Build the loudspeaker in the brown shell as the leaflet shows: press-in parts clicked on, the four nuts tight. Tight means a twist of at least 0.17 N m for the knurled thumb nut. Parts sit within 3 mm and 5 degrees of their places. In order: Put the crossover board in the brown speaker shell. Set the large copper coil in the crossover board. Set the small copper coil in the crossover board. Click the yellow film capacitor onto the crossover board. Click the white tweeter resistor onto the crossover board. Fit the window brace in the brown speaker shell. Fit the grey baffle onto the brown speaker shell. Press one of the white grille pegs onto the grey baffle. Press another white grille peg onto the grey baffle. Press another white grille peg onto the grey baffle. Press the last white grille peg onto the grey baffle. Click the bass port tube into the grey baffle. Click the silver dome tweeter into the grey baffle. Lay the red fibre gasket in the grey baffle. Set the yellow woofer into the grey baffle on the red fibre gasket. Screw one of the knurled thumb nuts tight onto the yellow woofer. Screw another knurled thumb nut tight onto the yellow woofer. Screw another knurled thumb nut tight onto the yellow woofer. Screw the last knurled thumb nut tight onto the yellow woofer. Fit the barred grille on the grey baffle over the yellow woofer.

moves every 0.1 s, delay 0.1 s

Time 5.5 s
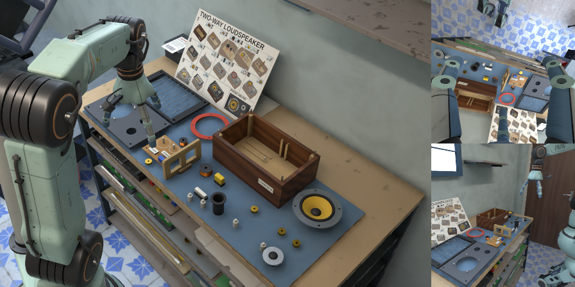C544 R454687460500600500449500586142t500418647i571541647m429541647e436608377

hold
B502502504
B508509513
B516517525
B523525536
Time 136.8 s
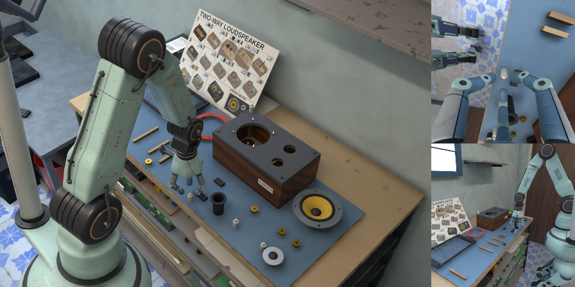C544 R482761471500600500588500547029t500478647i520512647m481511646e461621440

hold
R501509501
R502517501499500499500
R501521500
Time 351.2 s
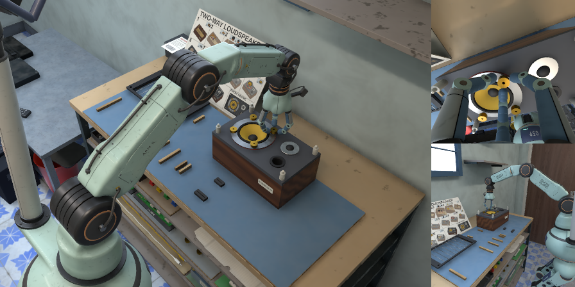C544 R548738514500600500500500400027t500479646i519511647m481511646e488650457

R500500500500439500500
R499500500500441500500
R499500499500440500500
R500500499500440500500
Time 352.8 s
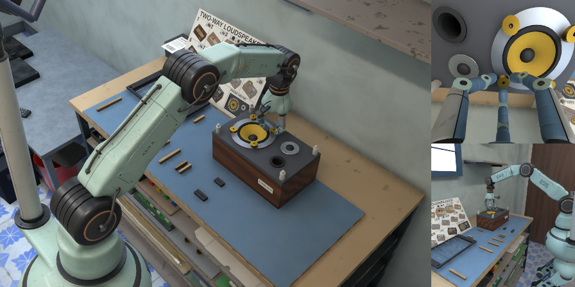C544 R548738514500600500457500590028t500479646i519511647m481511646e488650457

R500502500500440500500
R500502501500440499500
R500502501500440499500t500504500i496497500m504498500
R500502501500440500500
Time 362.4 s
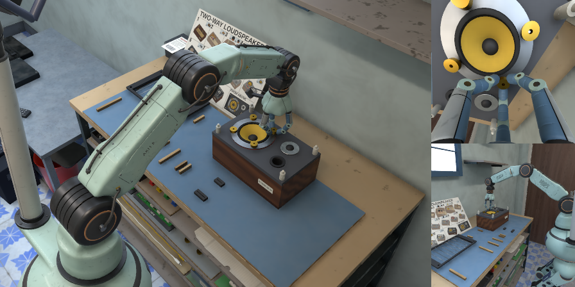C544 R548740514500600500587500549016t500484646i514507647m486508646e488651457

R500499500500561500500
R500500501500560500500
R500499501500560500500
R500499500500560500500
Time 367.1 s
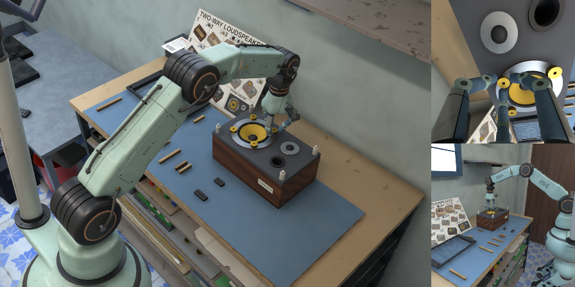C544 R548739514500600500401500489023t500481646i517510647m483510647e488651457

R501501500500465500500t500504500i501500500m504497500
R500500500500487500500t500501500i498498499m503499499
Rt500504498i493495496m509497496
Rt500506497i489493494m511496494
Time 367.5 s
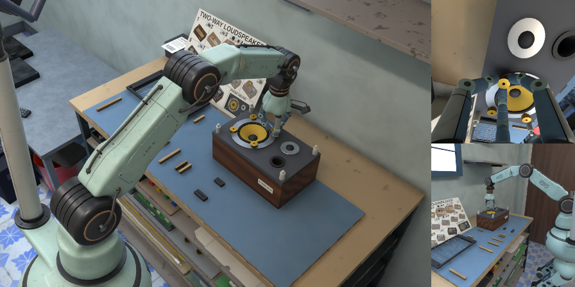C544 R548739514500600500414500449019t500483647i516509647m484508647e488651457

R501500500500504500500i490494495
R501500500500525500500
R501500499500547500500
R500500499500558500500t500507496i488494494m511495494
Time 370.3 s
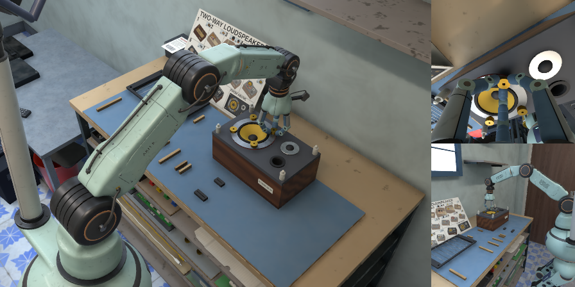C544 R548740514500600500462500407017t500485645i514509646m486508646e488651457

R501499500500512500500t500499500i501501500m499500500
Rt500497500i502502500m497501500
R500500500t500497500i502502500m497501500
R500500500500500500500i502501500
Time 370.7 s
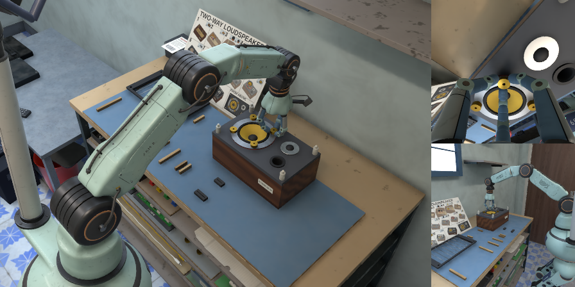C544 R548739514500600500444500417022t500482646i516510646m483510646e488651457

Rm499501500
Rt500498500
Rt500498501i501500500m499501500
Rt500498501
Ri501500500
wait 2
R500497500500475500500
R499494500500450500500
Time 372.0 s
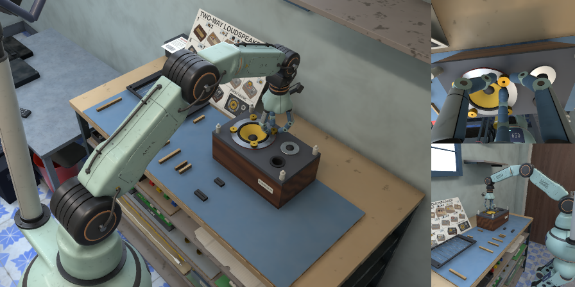C544 R548738514500600500521500402027t500479647i519511647m481511646e488650457

R499501500500439500500
R499500499500440500500
R500500499500440500500
R500500499500440500500
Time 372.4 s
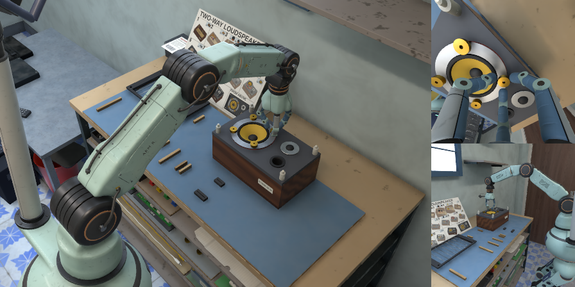C544 R548738514500600500590500456027t500479647i519511647m481511646e488650457

R500501500500440500500
R500500500500441500500
R500500499500439500500
R500500499500440500500
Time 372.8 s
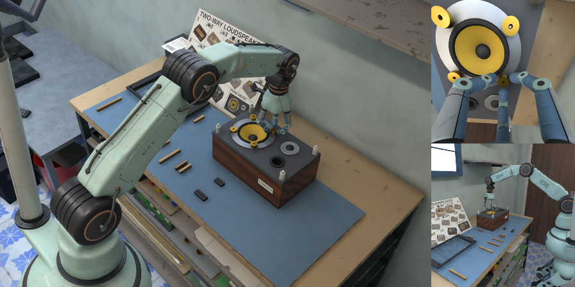C544 R548738514500600500595500532027t500479647i519511647m481511646e488650457

R500500500500440500500
R501500500500440500500
R501500500500440500500
R501500500500440500500
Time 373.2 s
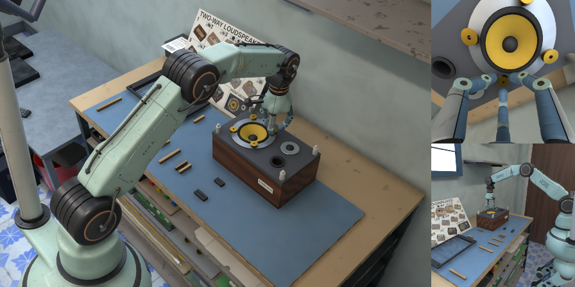C544 R548738514500600500533500594027t500479647i519511647m481511646e488650457

R500500500500440499500
R500500500500440499500
R500501500500441500500
R501502500500439500500
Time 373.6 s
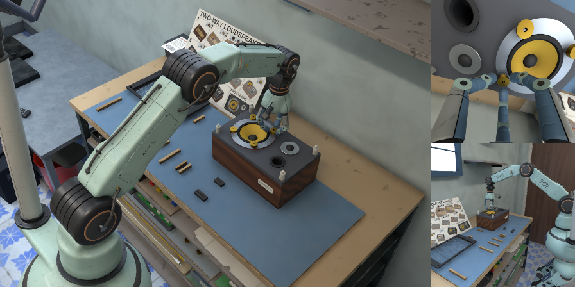C544 R548738514500600500439500579027t500479647i519511647m481511646e488650457

R501503501500439500500
R500503501500440499500t500505500i496497500m504498500
R500503501500440499500
R500502501500444500500t500505500i496497500m504498500
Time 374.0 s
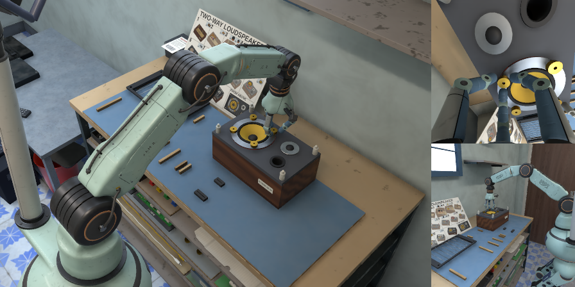C544 R548739514500600500400500501026t500480647i518511647m482511646e488651457

R500501500500465500500t500505500i495498500m504497500
Rt500501499i498499499m501499499
Rt500504498i493495496m506497497
Rt500508496i489492494m512495494
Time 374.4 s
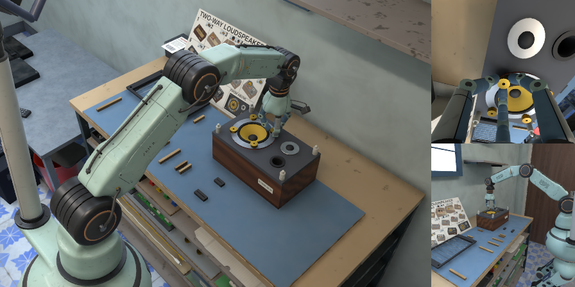C544 R548739514500600500414500449019t500484647i515510648m484509647e488651457

R500500500500504500500t500508496i490492494
R500500500500524500500t500508496i490491494m512494494
R500500500500546500500
R500500499500556500500t500509496i488492493
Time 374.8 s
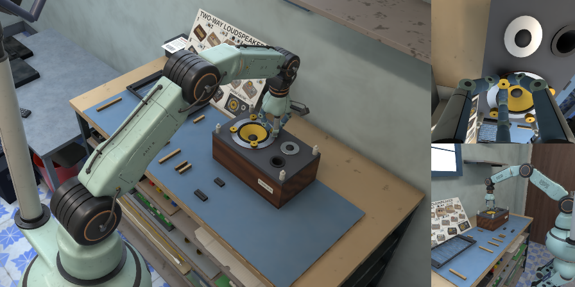C544 R548740514500600500407500463017t500485646i515508647m485509646e488651457

R500500499500558500500t500510495i485492492m512492493
R500500499500558501500t500512494i484492491m514490492
R500499499500558501500i483491490m514490491
R500499499500558500500
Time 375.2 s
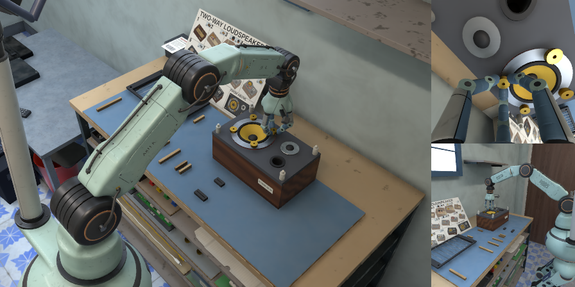C544 R548740514500600500411500545017t500485646i515508646m486509646e488651457

R499499499500558500500i484491491
R499499499500558500500
R499499500500558500500
R499499500500558500500
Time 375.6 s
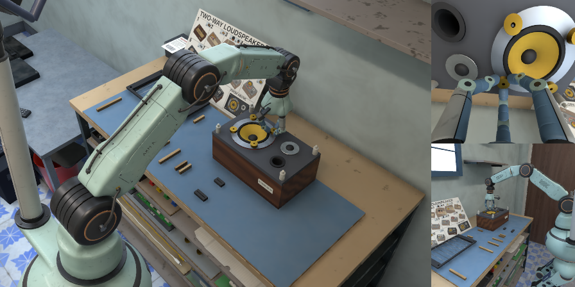C544 R548740514500600500476500597017t500485646i515508646m486509646e488651457

R499499500500558501500
R499499500500558501500
R499499500500558500500
R499499501500558500500
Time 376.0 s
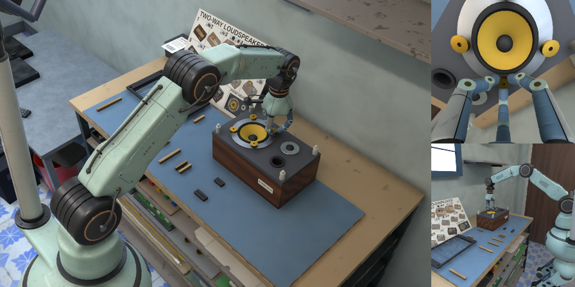C544 R548740514500600500559500581017t500485646i515508646m486509646e488651457

R499499501501558500500
R499499501501558500500
R499499501500559500500
R500499501500559500500
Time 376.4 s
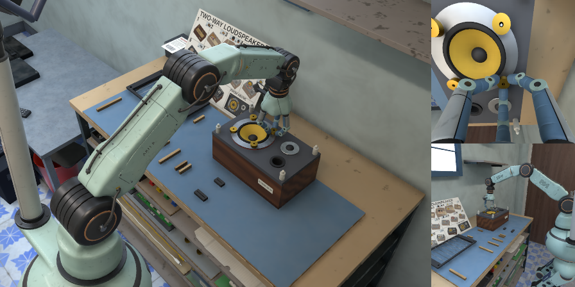C544 R548740514500600501600500508017t500485646i515508646m486509646e488650457

R500499501500557500500
R500499501500550500500m514489492
R500499502500545500500
R501499502500542500500
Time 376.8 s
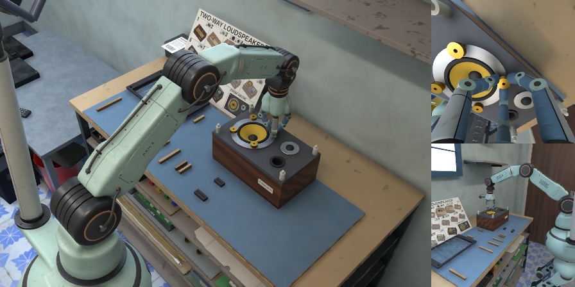C544 R548740514500600500574500433017t500485646i516507646m486509646e488651457

R501499501501540500500i482494491m512488492
R502499501501541500500
R501499500500541500500t500510495i483498492m509487493
R500499500500540500500t500508496i486502494m507486494
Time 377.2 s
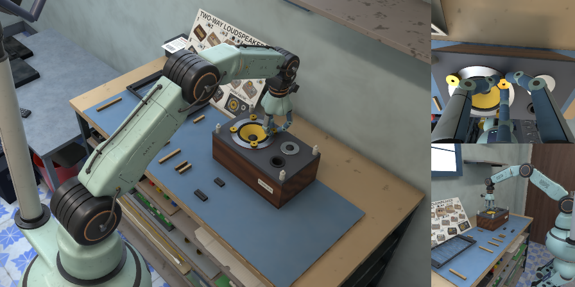C544 R548740514500600501529501404016t500485646i516504646m487511646e488651457

R500499500500540500500t500509496i484504494m508483493
R500499500500541500500t500510495i481503492m509481491
R500499500500538500500t500511495i480504492m509480491
R500499500500524500500m508479491
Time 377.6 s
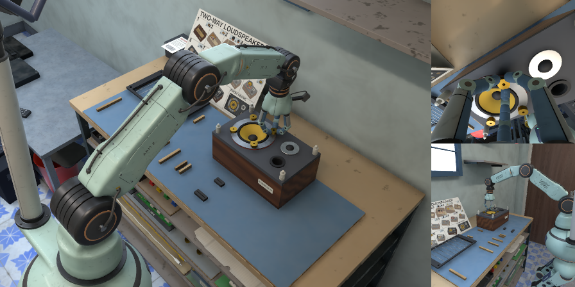C544 R548740514500600501463501407016t500485646i516502646m488513646e488651457

Ri479506492
hold
hold
R499499500500501500500t500506498i490501497m506491496
Rt500499500i500499500m501500500
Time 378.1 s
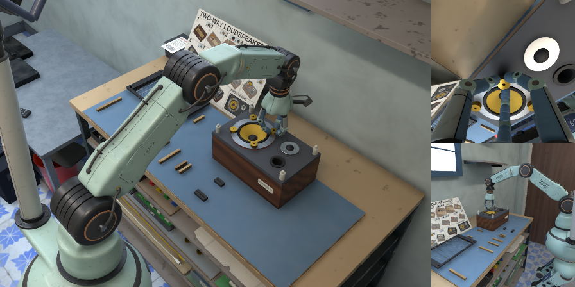C544 R549740514500600500445501416016t500486646i515502645m488513646e488651457

Rt500498500i502501500m498501500
Rt500496500i503503500m495501500
Rt500496500i503504500m495501500
Ri502503500
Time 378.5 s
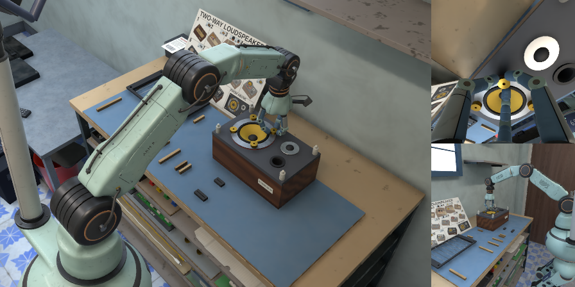C544 R548739514500600501444501417021t500483646i519502646m486514646e488651457

Rm499500500
Rt500498500i500504500m499498500
R500497500i500505500m498497500
R500492500t500498500i499505500m498497500
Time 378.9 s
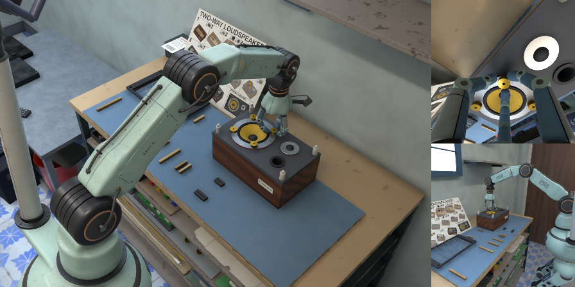C544 R548739514500600500444501417027t500479646i520506646m483514646e488651457

R501485500
R501479500i500502500
R500477500m499499500
R500479500
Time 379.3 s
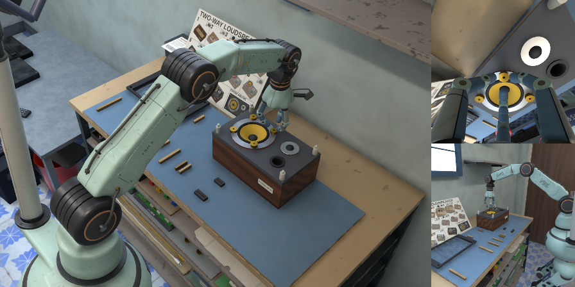C544 R548732514500600501444501417028t500478646i519510646m481512646e487649456

R500484500
hold
hold
hold
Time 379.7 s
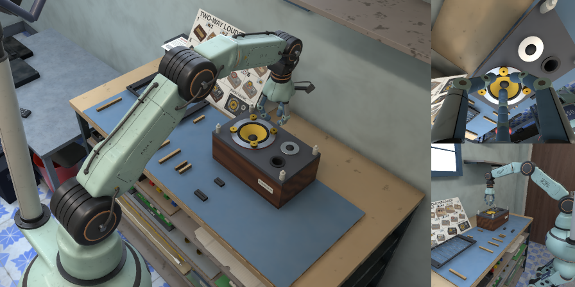C544 R548727514500600501444501417029t500478646i520511646m481511646e487647455

B500502500
B500507500
B500514500
B499521499
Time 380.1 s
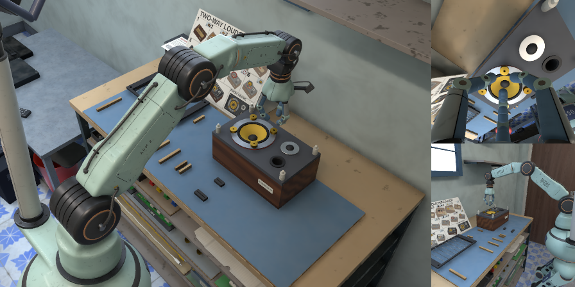C544 R547727515500600501444501417029t500478646i520511646m481511646e486647456

B499527499
B499531499
B500533499
R500500501 B500533499
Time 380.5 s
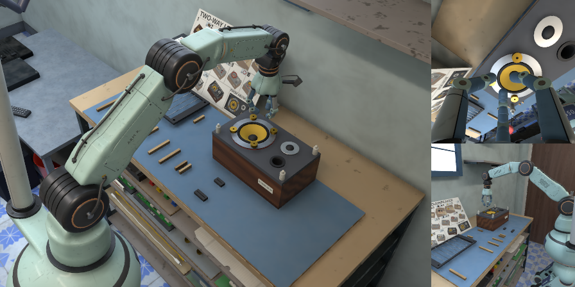C544 R539727523500600501444501417029t500478646i520511646m481511646e478647464

B500531499
B499528500
B499523500
B499516500
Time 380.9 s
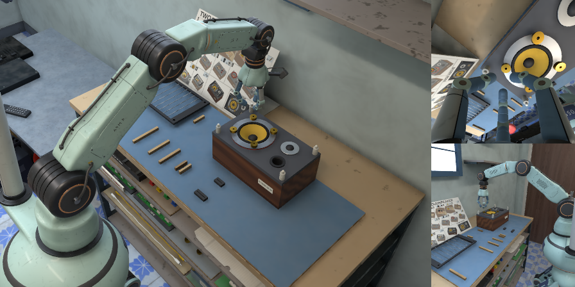C544 R530727533500600500444501417029t500478646i520511646m481511646e469647474

B500509499
hold
hold
hold
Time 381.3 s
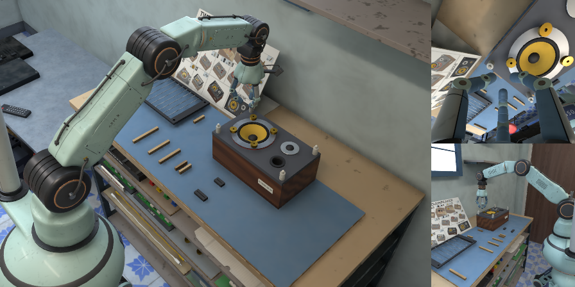C544 R528727535500600500444501417029t500478646i520511646m481511646e466647477

hold
hold
R497492502500497500500t500494500i505503500m495503500
R493486505500492500500t500482500i515509500m485509500
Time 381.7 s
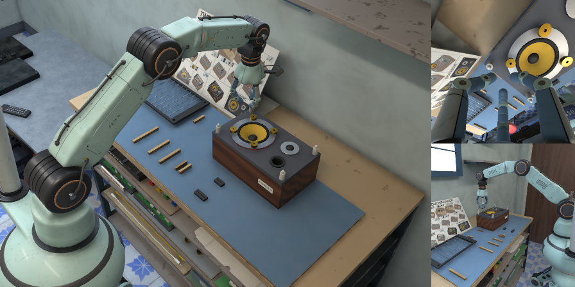C544 R528727535500600500444500417029t500477646i520511646m480511646e466647477

R483494513500482500500t500472500i524515500m475514500
R473507520500472500500t500466500i530518500m469518500
R467514524500466500500t500468500i530518500m470517500
R466516525500464500500t500479500
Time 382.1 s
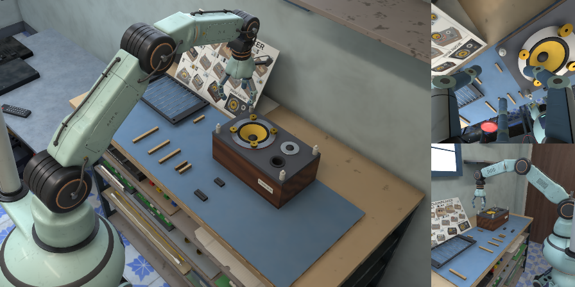C544 R519726541500600500473500404094t500444647i547527647m453527647e462646479

R465516525500464500500m490506499
R466516525500464500500
R465516525500464500500
R465516525500464500500
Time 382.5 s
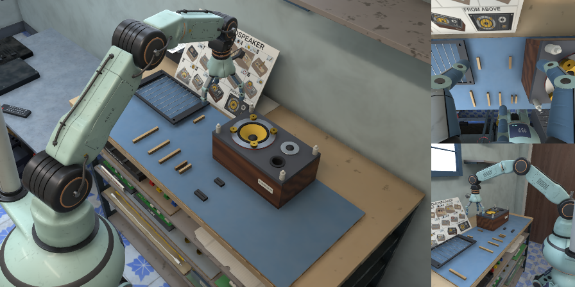C544 R504733552500600500527500404127t500429647i562536647m438536647e456646484

R466516524500464500500
R466517525501463500500
R466516525501464500500
R465516525500464500500
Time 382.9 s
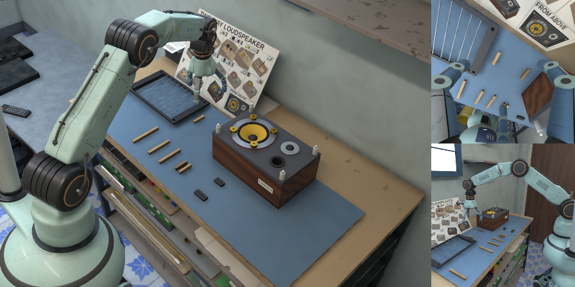C544 R489740563501600500573500432127t500428647i562536647m438536647e450649491

R465516525500464500500
R465516525500463500500
R465516525500463500500
R465516525500464501500
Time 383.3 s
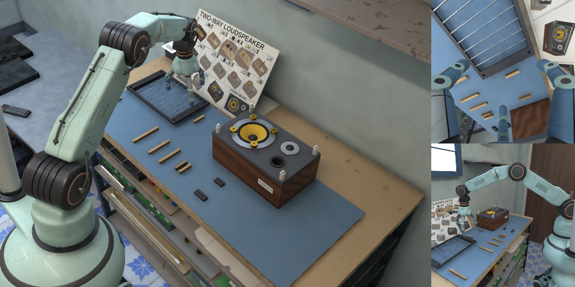C544 R474747574501600500598499480127t500428647i562536647m438536647e444654498

R466516525500464501500
R466516525500464500500
R466516525501464500500
R467517524501465500500
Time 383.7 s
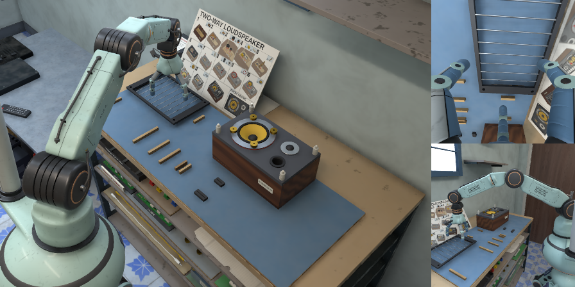C544 R459754585501600500594500534127t500428647i562536647m438536647e437663505

R472521520500471500500
R480523515500479500500
R490517508500488500500
R496509502
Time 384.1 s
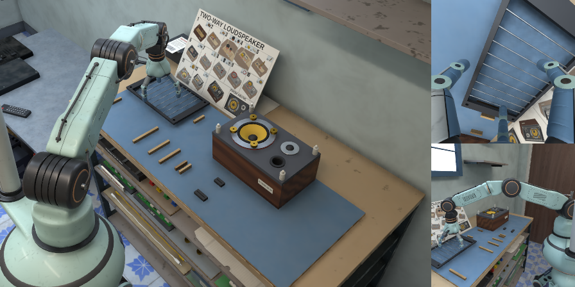C544 R449763593501600500574500567127t500428647i562536646m438536647e432674511

hold
R501501500
hold
hold
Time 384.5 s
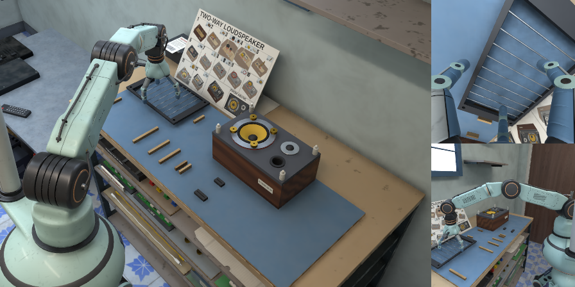C544 R448764593501600500573500568127t500428647i562536646m438536647e431676512

hold
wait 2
R500505499
R500510499
R501513499500500501500
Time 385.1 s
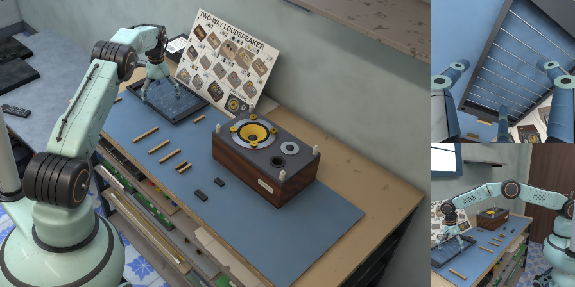C544 R448766593501600500573500568127t500428647i562536646m438536647e431676512

R501512500
R500509500
R499506500
hold
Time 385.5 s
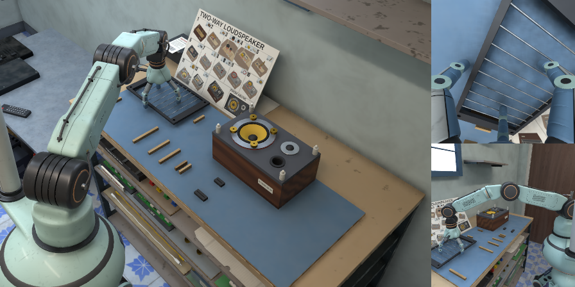C544 R449770593500600500573500568127t500428647i562536646m438536647e432679513

hold
Rt500506500i495497500m504498500
hold
Rm504498500
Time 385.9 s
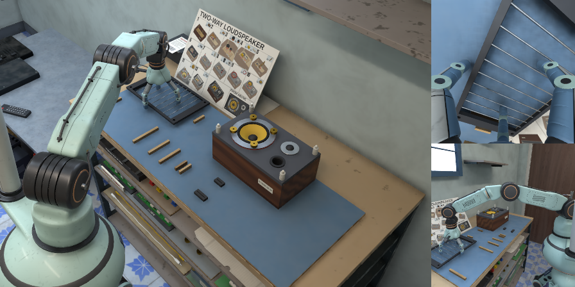C544 R448771593500600500573500568122t500432647i560535646m440535647e432680513

Ri499500500m501500500
hold
Rt500501500
Rt500502500
Rt500503500
Rt500501500
Rt500501500i494496501m506496501
Rt500506501i488493502m512493502
Rt500509501i484491502m516491502
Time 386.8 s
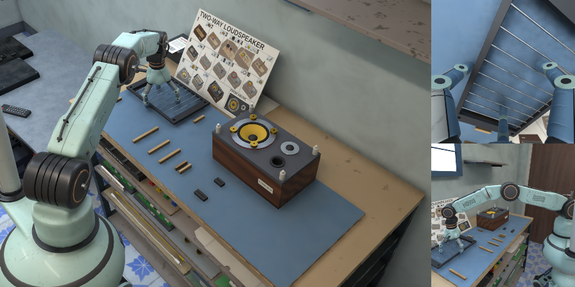C544 R448771593500600500573500568116t500436647i558533646m442533647e432680513

hold
Rt500509500
Rm514494501
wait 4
R501499500
hold
hold
hold
R500485500
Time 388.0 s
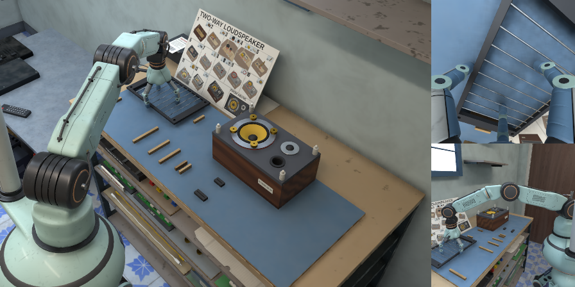C544 R449770593500600500573500568113t500437647i557532647m443532647e432680513

R500470500
R500456500
R500450500i485494501
R503448497
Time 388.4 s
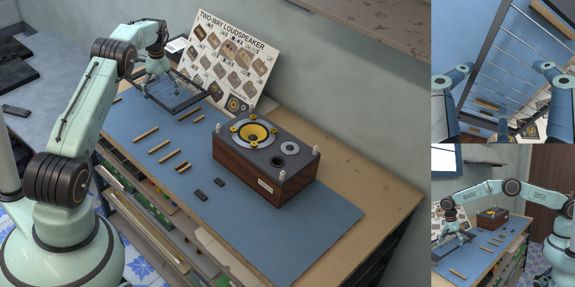C544 R449756593500600500573500568113t500437647i557532647m443532647e431673511

R507451493
R515459484
R523469476
R530480468
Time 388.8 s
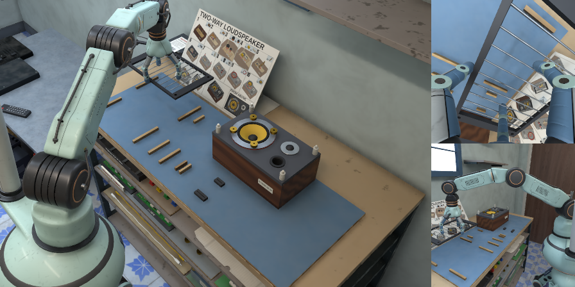C544 R453737588500600500573500568113t500437647i557532647m443532647e432661506

R535489463
R538492460
R537493460
R537493461
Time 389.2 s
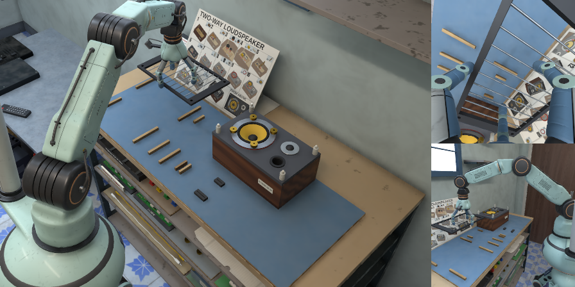C544 R468732572500600500573500568113t500437647i557532647m443532647e439647495

R537494460
R537494460
R538493460500501499500
R537493461
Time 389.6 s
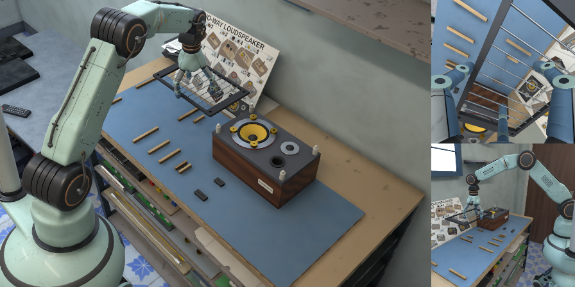C544 R484730554500600500573500568113t500437647i557532647m443532647e445638484

R537494460i485495501m515495501
R537494461
R537494461
R537494460
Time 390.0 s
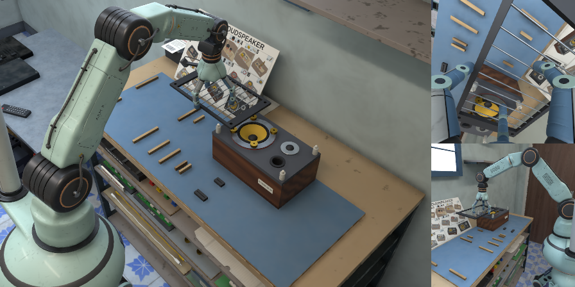C544 R500727537500600501574500568113t500437647i557533647m443533647e450633475

R537494460
R536494461
R537494460
R538494460
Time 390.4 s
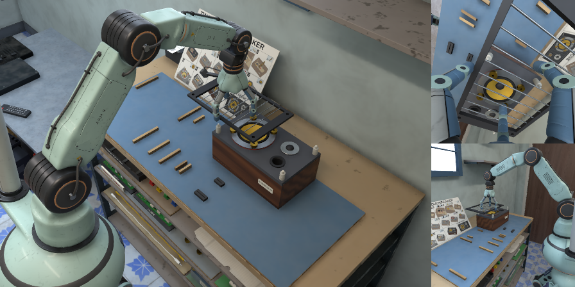C544 R514725522500600501574500568113t500437647i557533647m443533647e456631467

R537494461
R535497463
R531501467
R520514478
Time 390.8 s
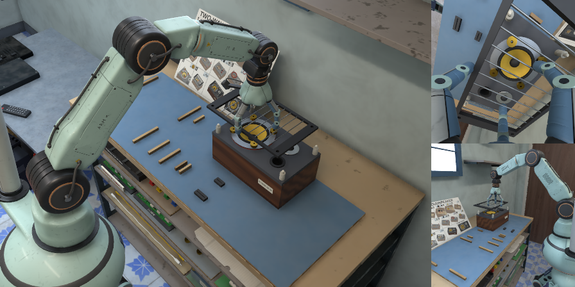C544 R532723503500600501574500568113t500437647i557533647m443533647e462632461

R509525490
R502522498
R500510501
R499503500
